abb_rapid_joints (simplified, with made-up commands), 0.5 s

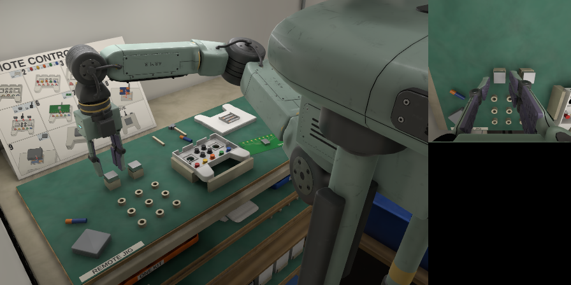R joints 15 103 -80 102 -75 97 80, 614 297 77, 0 0 -100, 15 -99 0, 38. Torso joints 583. Base. Camera -83 432 551, 72 -44 -53, -53 -85 -1
MoveAbsJ [15.1,103.5,-80.0,101.8,-74.7,96.9,80.0], v10, fine, tool0;
g_MoveTo 38.0;
Set_torso [582.6];
Set_base [0.0,0.0,0.0];

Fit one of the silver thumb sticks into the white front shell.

MoveAbsJ [15.4,102.6,-81.0,102.5,-75.8,96.0,80.2], v20, fine, tool0;
